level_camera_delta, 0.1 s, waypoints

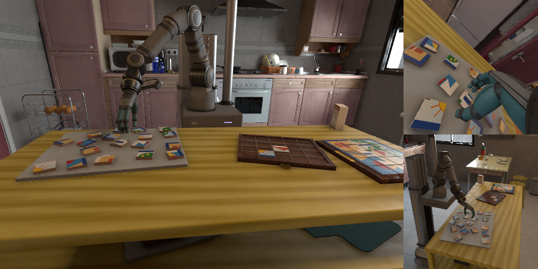R -227 211 662, -1 100 -2, -16 -2 -99, 50, tips 13 8 105, 18 71 105, 3 71 105. Base. Camera 1095, 1 33 94, 100 -2 0

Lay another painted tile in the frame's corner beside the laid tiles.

R446508522496502503501t500500500i500499500m500500500 B500501500
